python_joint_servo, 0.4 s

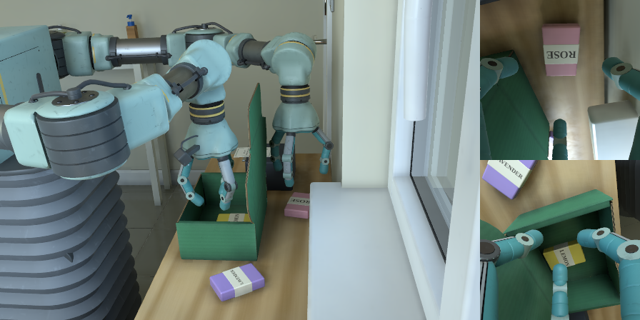R joints 92 25 -88 102 -125 113 88, 479 -79 902, 0 0 -100, -67 74 0, 43, tips 0 -29 146, 26 15 147, -25 15 146. L joints 88 16 -85 62 -124 106 29, 620 86 877, 0 -11 -99, 96 29 -3, 98, tips 0 57 146, 49 -28 146, -49 -29 146. Torso joints 291. Base. Camera 664 -863 1319, -16 90 -40, 99 14 -7
right.servo_j([1.603, 0.433, -1.534, 1.785, -2.187, 1.976, 1.545])
right.gripper.move(0.043)
right.move_thumb(0.000, -0.029, 0.146)
right.move_index(0.026, 0.015, 0.147)
right.move_middle(-0.025, 0.015, 0.146)
left.servo_j([1.533, 0.282, -1.492, 1.084, -2.156, 1.858, 0.510])
left.gripper.move(0.098)
left.move_thumb(0.000, 0.057, 0.146)
left.move_index(0.049, -0.028, 0.146)
left.move_middle(-0.049, -0.029, 0.146)
torso.move(0.291)
base.move(0.000, 0.000, 0.000)

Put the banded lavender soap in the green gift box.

right.servo_j([1.606, 0.532, -1.539, 1.858, -2.178, 1.941, 1.449])
right.gripper.move(0.090)
right.move_thumb(0.000, -0.055, 0.147)
right.move_index(0.047, 0.027, 0.147)
right.move_middle(-0.047, 0.027, 0.146)
left.move_index(0.050, -0.029, 0.146)
